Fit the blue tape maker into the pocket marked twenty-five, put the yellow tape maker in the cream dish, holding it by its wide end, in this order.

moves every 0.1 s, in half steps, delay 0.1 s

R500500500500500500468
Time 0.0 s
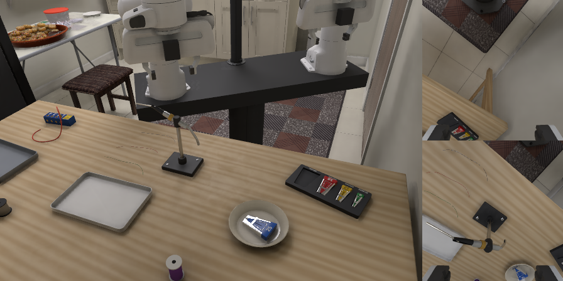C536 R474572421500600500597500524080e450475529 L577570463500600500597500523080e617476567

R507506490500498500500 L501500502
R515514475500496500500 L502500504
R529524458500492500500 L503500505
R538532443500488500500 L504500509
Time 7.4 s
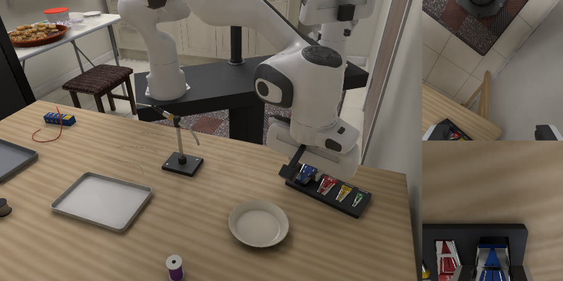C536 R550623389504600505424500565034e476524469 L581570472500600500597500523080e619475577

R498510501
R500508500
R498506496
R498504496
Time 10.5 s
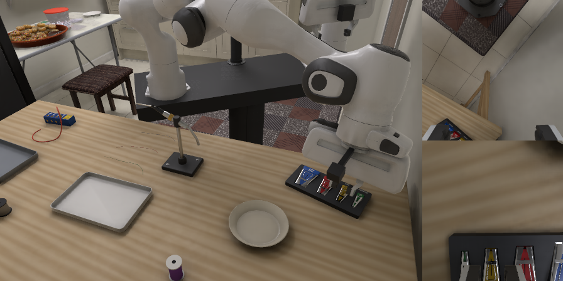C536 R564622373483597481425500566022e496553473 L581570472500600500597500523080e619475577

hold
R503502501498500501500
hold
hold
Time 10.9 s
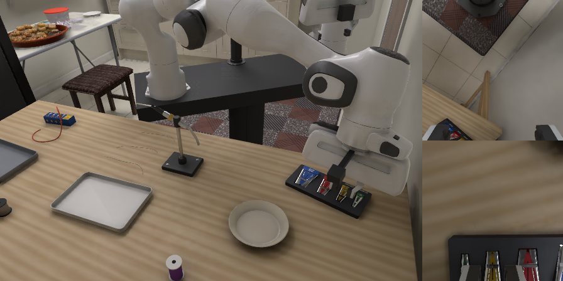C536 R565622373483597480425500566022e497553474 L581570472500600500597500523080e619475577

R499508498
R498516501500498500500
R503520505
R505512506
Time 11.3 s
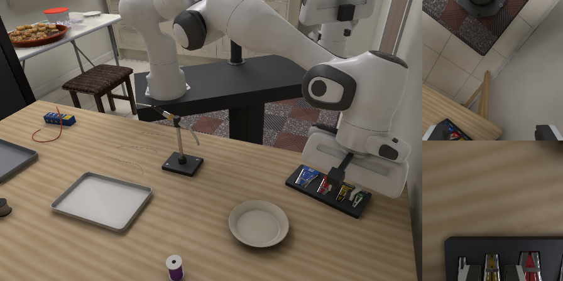C536 R564624373483597480424500565022e496554473 L581570472500600500597500523080e619475577

R510508511
R510504511
R513500514
R513500514
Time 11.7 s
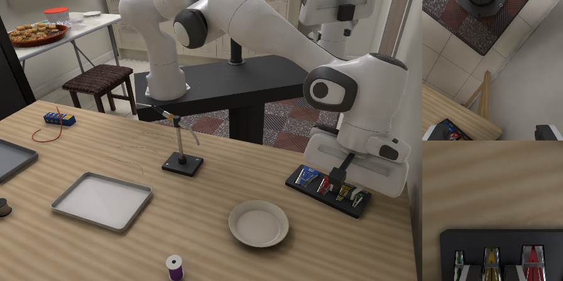C536 R567626376483597480424500565022e497552474 L581570472500600500597500523080e619475577

R512498512
R510502511
R505504506
R503506503
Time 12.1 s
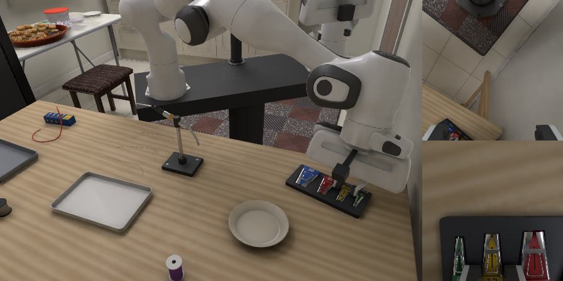C536 R569626378483597480424500565022e498551475 L581570472500600500597500523080e619475577

hold
R501506502501500502493
hold
hold
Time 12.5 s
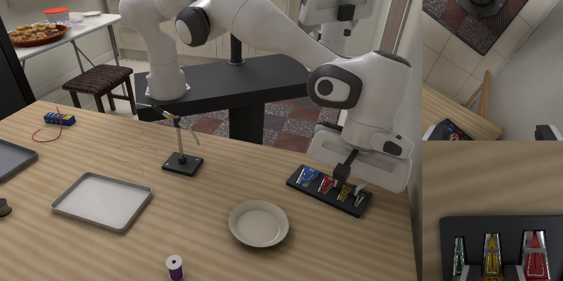C536 R569626378483596480424500565022e498552475 L581570472500600500597500523080e619475577

hold
hold
R498504501
hold
R498504501502500499494
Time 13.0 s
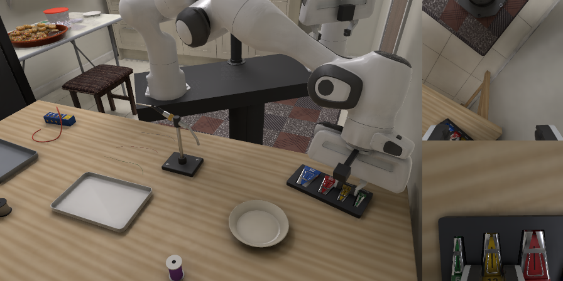C536 R569626378483596480424500565020e498552475 L581570472500600500597500523080e619475577

hold
R498504501500500500500
hold
hold
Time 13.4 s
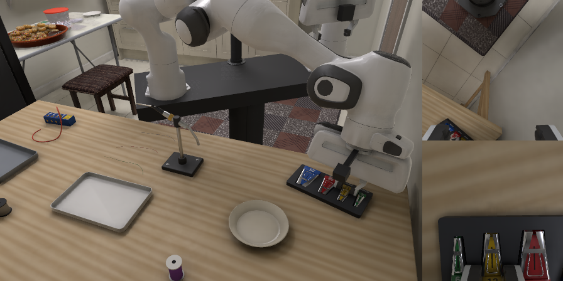C536 R569626378483597480424500565020e498552475 L581570472500600500597500523080e619475577

R498498501
R498488501
R497468497
R489454494
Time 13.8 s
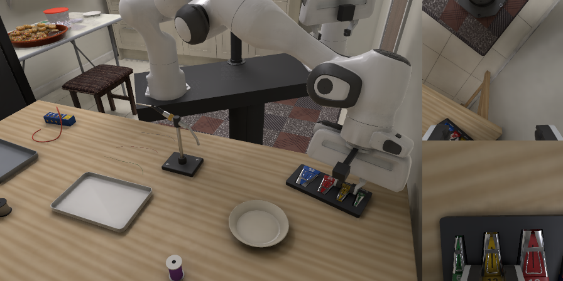C536 R569623378483597480424500565020e497549475 L581570472500600500597500523080e619475577

R457456483
R425468471
R403482461
R398492461
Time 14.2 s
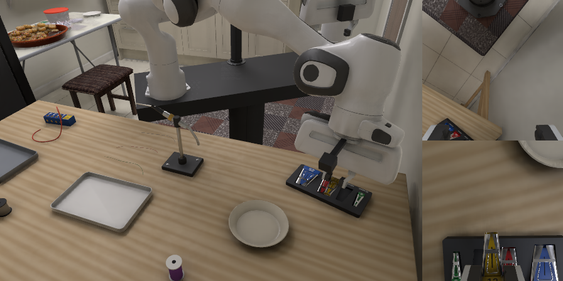C536 R554615372483596480424500565020e489535472 L581570472500600500597500523080e619475577

R396498462
R398498461
R400500460
R405502462
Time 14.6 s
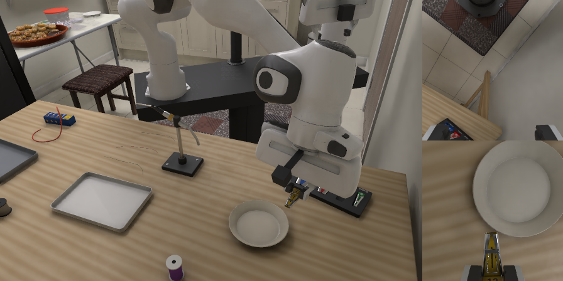C536 R532615363483597480424500565020e478528469 L581570472500600500597500523080e619475577

R423512472
R449518480
R475522489
R491518495
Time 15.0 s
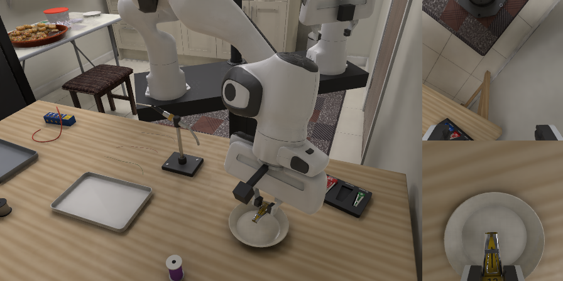C536 R520619358483597481424500565020e473529466 L581570472500600500597500523080e619475577

R500510500
hold
hold
R500500500
R500502500
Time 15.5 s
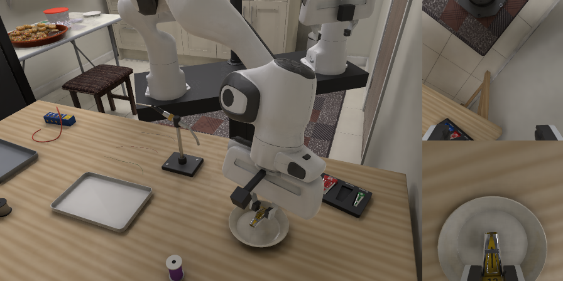C536 R520620358483597480424500565020e474530466 L581570472500600500597500523080e619475577

R500514500
R500526500
R500530500
R500520500
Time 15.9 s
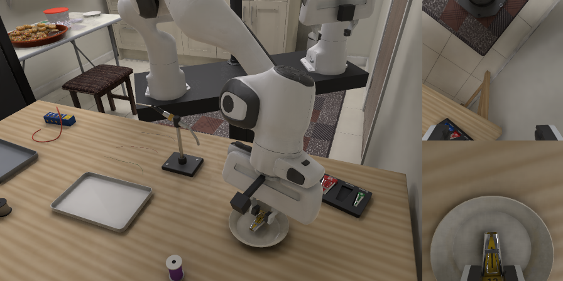C536 R519625358483597480424500565020e474532465 L581570472500600500597500523080e619475577

R501512502
R500506500
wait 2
R500502500500500500516
hold
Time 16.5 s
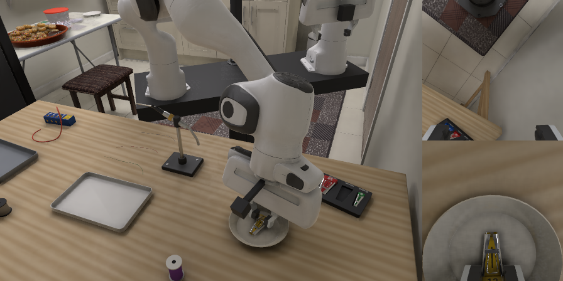C536 R520626358483597480424500565020e474533465 L581570472500600500597500523080e619475577

hold
hold
R500498500
R500484500
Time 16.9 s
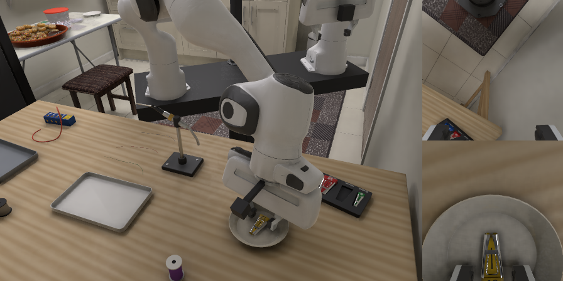C536 R520626358483597480424500565036e474533465 L581570472500600500597500523080e619475577

R500466500500500500540
R499444503500500500540
R498430510500500500523
R492420521
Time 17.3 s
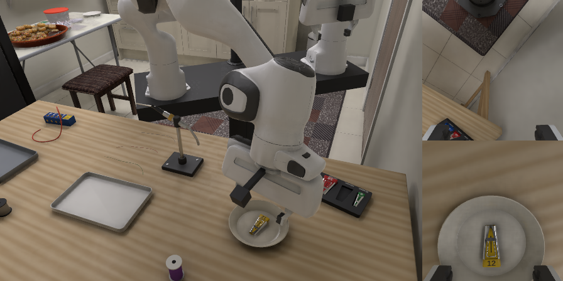C536 R519615359483596480424500565080e473526467 L581570472500600500597500523080e619475577

R487422530
R486436531
R488456527
R493478519
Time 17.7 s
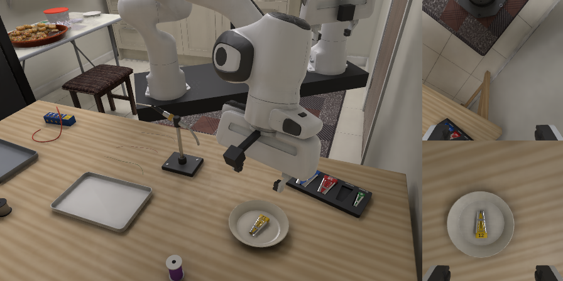C536 R517601366483596479424501565080e469512474 L581570472500600500597500523080e619475577

hold
hold
hold
hold
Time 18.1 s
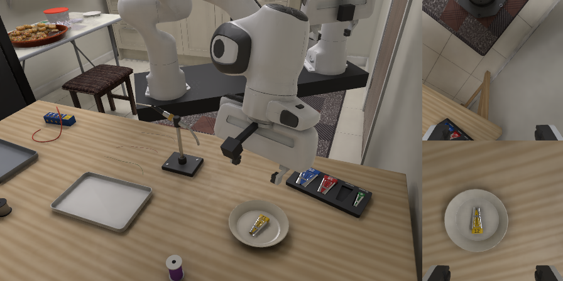C536 R516600366483597480424500565080e469511474 L581570472500600500597500523080e619475577

hold
hold
hold
hold
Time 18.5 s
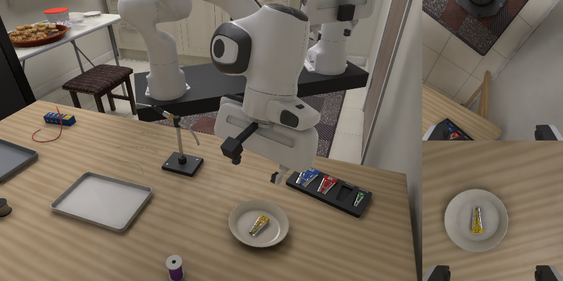C536 R516600366483597480424500565080e469511474 L581570472500600500597500523080e619475577

hold
hold
hold
hold
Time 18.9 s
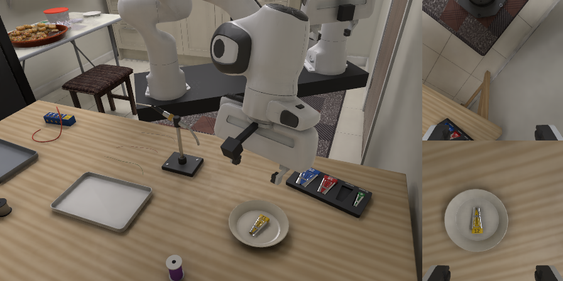C536 R516600366483597480424500565080e469511474 L581570472500600500597500523080e619475577

done
